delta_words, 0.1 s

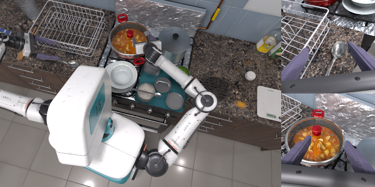R 40 832 664, -17 57 81, 98 0 21, 90. L -486 933 640, 73 65 21, 28 0 -96, 105. Base. Camera 1093, 3 93 37, 100 -4 0

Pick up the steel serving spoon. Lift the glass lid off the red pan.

R left 20 down 12 away 25 ccw 3 L left 11 down 22 near 1 cw 7 tipright 1 close 29
